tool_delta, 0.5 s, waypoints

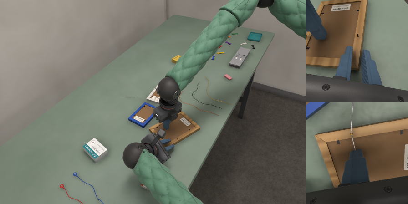R 5 758 676, -8 100 3, 80 5 59, 0. L 13 763 582, 54 56 63, 51 38 -77, 17. Camera 785, -5 67 74, 100 7 0

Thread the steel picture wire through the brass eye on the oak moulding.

R478500498509492505520 L497503503499499500496
